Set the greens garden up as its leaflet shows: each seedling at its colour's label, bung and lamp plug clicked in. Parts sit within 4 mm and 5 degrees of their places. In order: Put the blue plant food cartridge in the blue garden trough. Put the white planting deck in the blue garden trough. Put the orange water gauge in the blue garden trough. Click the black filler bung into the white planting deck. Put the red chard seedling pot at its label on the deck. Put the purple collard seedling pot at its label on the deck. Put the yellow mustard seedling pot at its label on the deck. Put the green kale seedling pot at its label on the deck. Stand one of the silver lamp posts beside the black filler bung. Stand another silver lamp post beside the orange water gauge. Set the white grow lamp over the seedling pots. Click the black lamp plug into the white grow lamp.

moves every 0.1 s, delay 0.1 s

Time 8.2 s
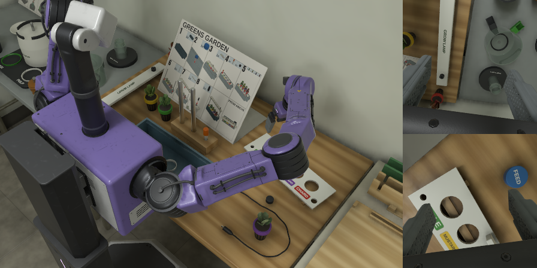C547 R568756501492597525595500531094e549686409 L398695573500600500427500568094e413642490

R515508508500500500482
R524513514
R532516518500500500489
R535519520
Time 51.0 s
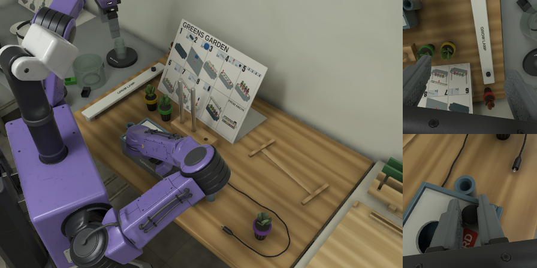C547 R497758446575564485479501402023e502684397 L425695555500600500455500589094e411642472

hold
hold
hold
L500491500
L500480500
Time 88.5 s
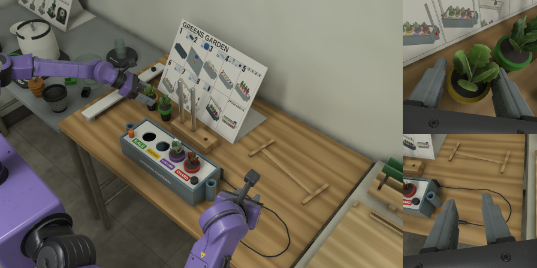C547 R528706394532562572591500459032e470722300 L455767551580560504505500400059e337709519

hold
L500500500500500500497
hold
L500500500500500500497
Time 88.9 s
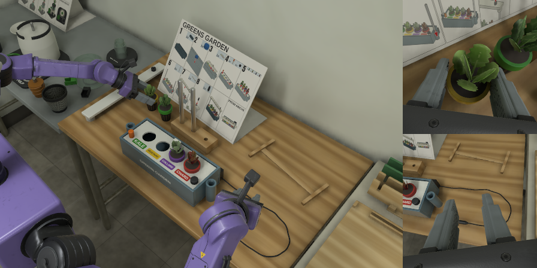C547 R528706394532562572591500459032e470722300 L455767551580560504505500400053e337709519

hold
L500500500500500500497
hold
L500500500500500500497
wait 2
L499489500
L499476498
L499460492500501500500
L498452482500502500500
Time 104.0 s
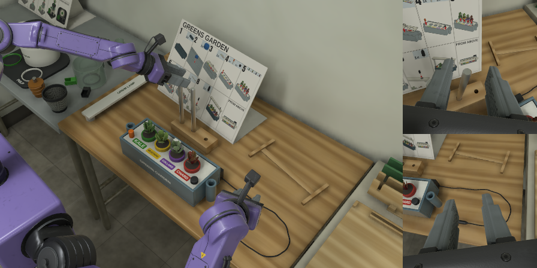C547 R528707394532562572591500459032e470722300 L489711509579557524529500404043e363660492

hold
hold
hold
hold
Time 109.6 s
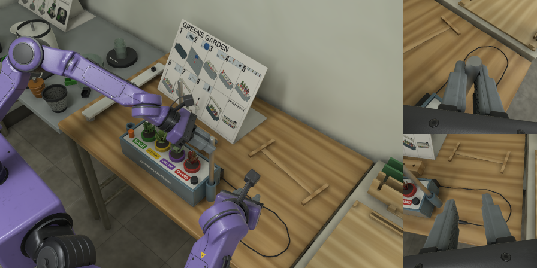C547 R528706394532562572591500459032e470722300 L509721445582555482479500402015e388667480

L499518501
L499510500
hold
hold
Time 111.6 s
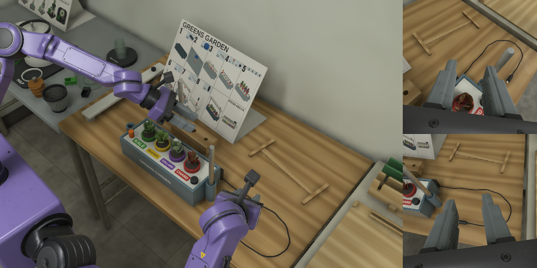C547 R528706395532562572591500460032e470722300 L494714466582557488486500401035e370664493

L483495565500493501500e475512522
L483498566500493502500
L483501567500493502500
L483502566501493502500
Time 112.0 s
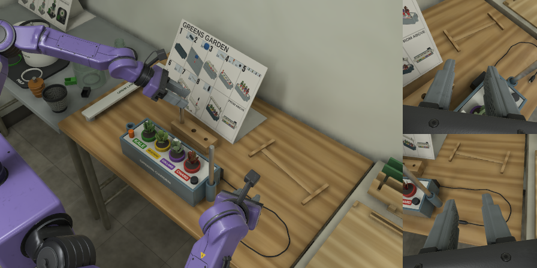C547 R528706394532562572591500459032e470722300 L489712489581558495494500400039e361668501

L484505564501493502500
L485506560501494501503
L487507549500495501500
L490506537500496501500
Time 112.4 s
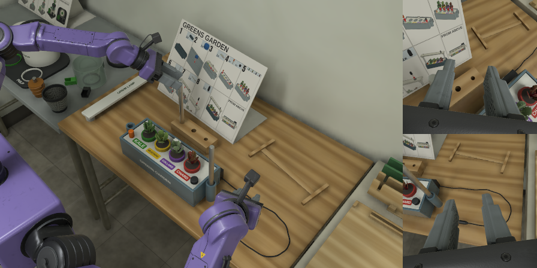C547 R528706394532562572591500459032e470722300 L483713512580559502502500400040e355674507

L494503522
hold
hold
hold
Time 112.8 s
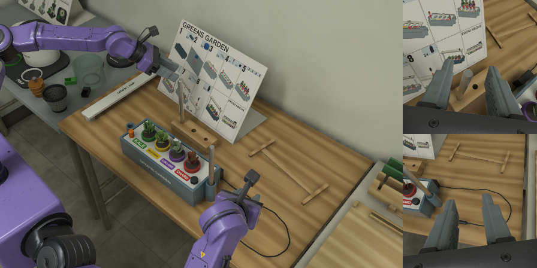C547 R528706395532562572591500459032e470722300 L480715522580560504505500400042e353677509

hold
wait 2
L503508499
L505518499
L507528499
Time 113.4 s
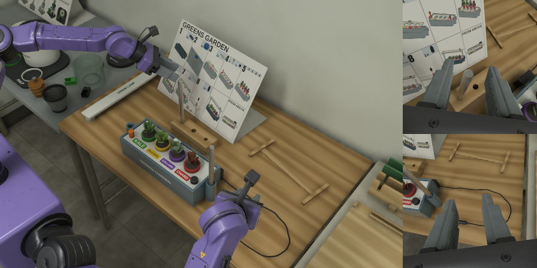C547 R528706394532562572591500459032e470722300 L480715521580560505505500400042e353677509

L508532500500500499494
L507531500e510507501
L505525500500500500492
L503518500
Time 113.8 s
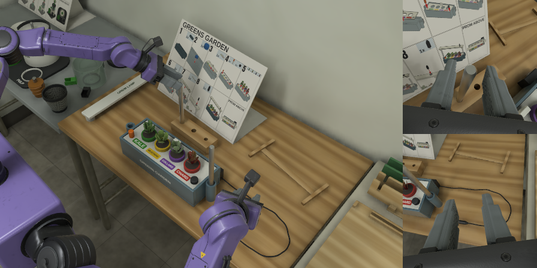C547 R528706394532562572591500459032e470722300 L483726521580560504505500400036e357680510

L502514500
hold
L501504500
hold
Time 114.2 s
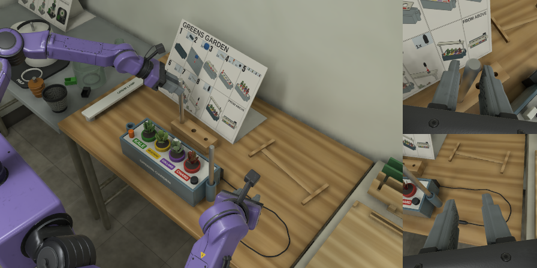C547 R528706394532562572591500459032e470722300 L484731521580560504505500400028e359681510

hold
L500500500500500500472
hold
hold
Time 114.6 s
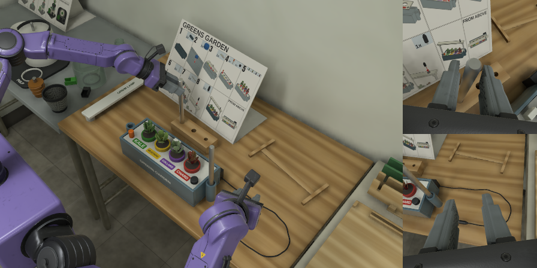C547 R528706394532562572591500459032e470722300 L484731521580560504505500400016e359682510

hold
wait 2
L500489500
L500477500
L500465500
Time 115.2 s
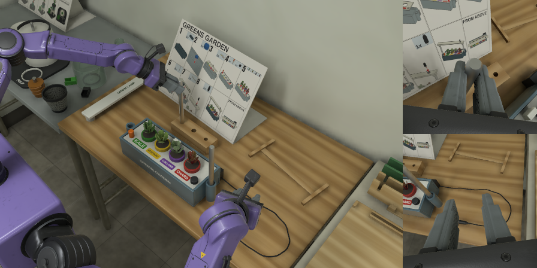C547 R528706395532562572591500459032e470722300 L484730521580560504505500400015e359681510

L498460499
L491456497
L481456495
L465463490
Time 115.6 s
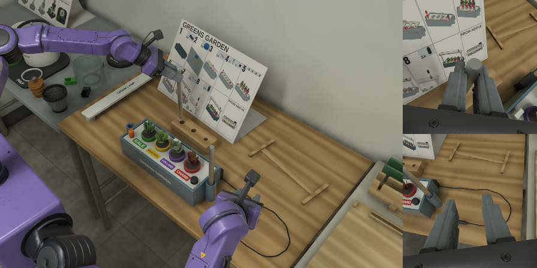C547 R528707394532562572591500459032e470722300 L483716521580560505506500400015e357678509

L451473485
L441483482e441490497
L437489480e437496495
L437491480
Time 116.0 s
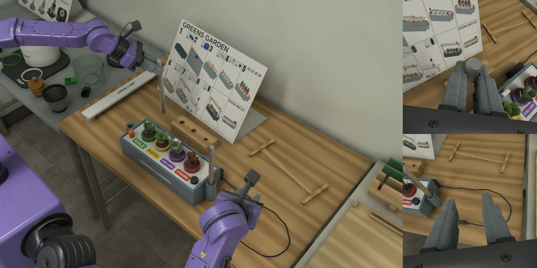C547 R528706394532562572591500460032e470722300 L466707516580560505506501400015e341673508

L438494480
L446499482
L456506485
L471515490
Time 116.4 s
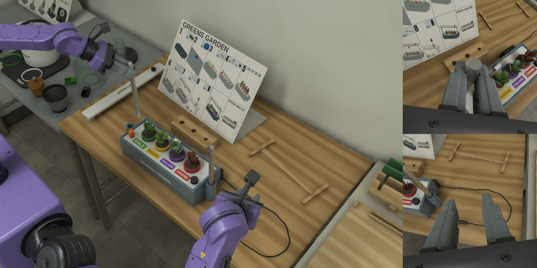C547 R528706394532562572591500460032e470722300 L446705509580560505506501400015e320676506

L485521495
L494517498
hold
hold
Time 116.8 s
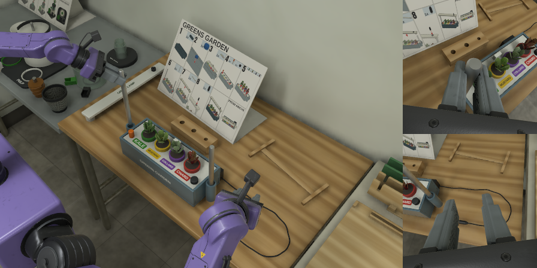C547 R528706395532562572591500459032e470722300 L440710508580560504505500400015e312681506

hold
L500505500
L500510500499499500500
L500513500
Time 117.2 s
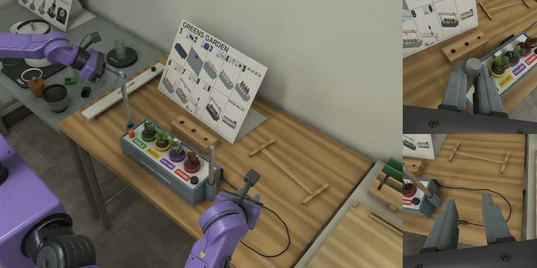C547 R528706394532562572591500459032e470722300 L440712507580560504505500400015e312682506

L499513501
L499518500500500500500
L499523500
L500529499
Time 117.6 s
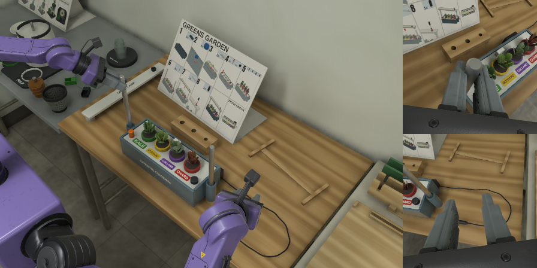C547 R528706394532562572591500459032e470722300 L440717508580560505506500400015e312683506

L500530500
L500526500
L499519500
L499510500
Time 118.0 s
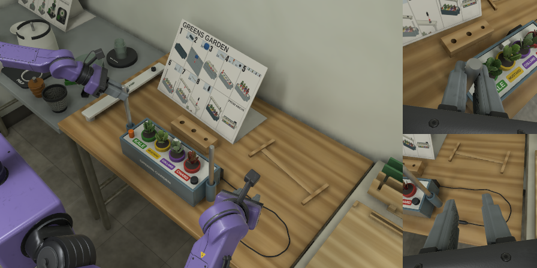C547 R528706394532562572591500459032e470722300 L440727508580560505506500400015e313685508

hold
hold
hold
L500500499500500500517
hold
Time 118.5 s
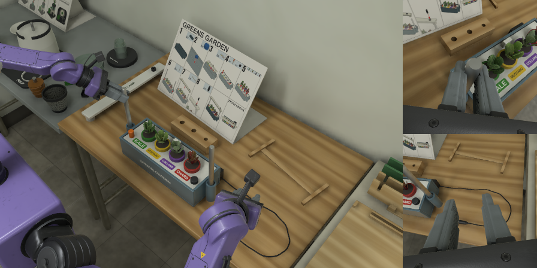C547 R528706394532562572591500459032e470722300 L440728508580560505506500400015e313686508

hold
L500500500
L499499500
L492492500
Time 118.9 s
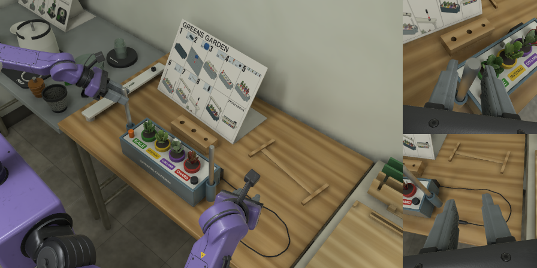C547 R528706394532562572591500459032e470722300 L440728508580560505506500400032e313686508

L484484500
L475479502500499500500
L471481507500497500506e472534495
L471496518500493500500
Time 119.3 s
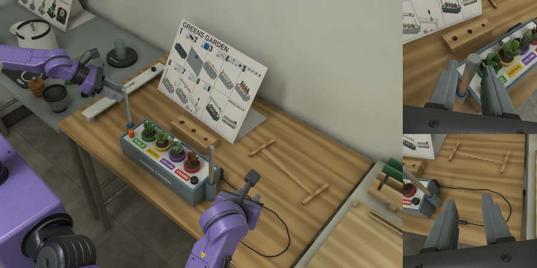C547 R528707394532562572591500459032e470722300 L435724508580560505507500400032e307689507

L473512532500488500507
L476527544500484501500
L479535551500481501506
L483539555500479501500
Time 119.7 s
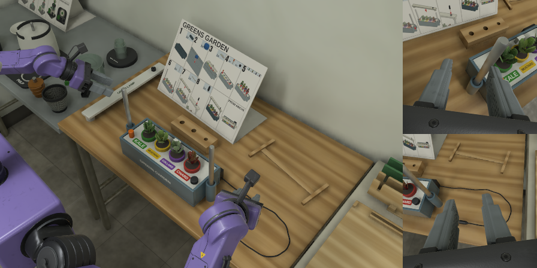C547 R528706394532562572591500460032e470722300 L426726517579560514518500402045e299703505

L486541556500478500507
L490541558500478500500
L493541558501479500506
L498540559501479501500
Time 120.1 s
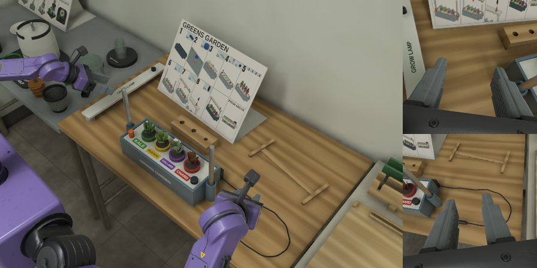C547 R528706394532562572591500459032e470722300 L421739536573560533542499409058e298707504

L502540558501479501506
L506538557501480500500
L509536553501481500500
L510529543500485500500
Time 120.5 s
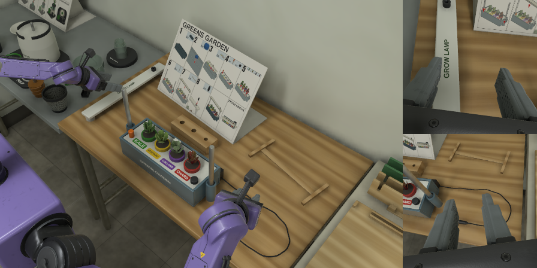C547 R528706394532562572591500459032e470722300 L421753556562560550563500422070e308699509

L509521532500489500500
L506512518
L503505508501497500503
hold
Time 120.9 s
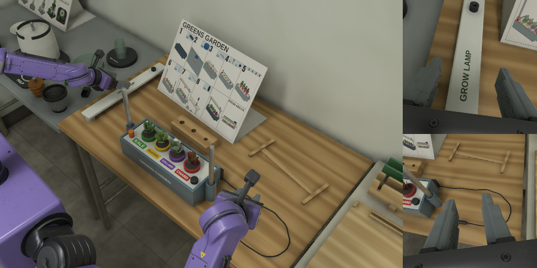C547 R528707395532562572591500459032e470722300 L424762569554561558574500432070e320696514

hold
hold
hold
hold
L503510503
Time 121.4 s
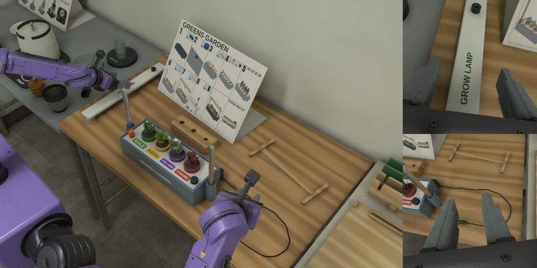C547 R528706394532562572591500459032e470722300 L424762569553560559574500433073e320696514

L506520506500500499495
L508527508
L508527509500500499492
L506522507
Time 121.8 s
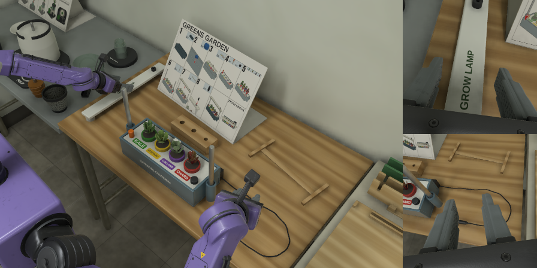C547 R528706394532562572591500459032e470722300 L426768571554560559574500433060e324698515

L505516504
L503509502
hold
hold
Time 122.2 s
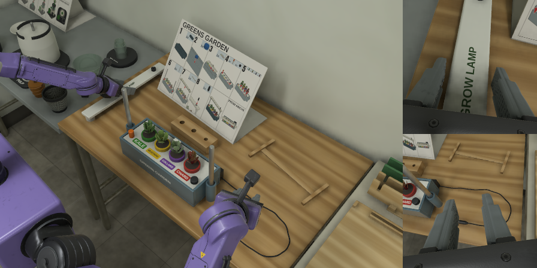C547 R528706394532562572591500459032e470722300 L427774573554560560574500433060e328701517

hold
L500500500500500500460
L500500500500500500460
L499501500500500500460
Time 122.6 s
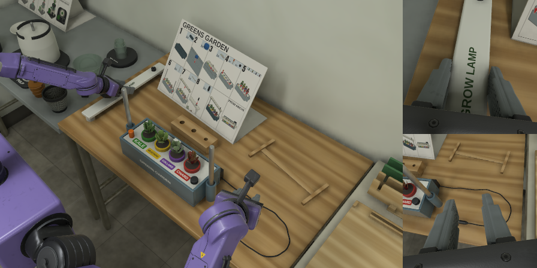C547 R528706394532562572591500459032e470722300 L427774573554560560574500433048e328701517

L499501500499500500490
L500501500499500500490
L500501500500500500490
hold
hold
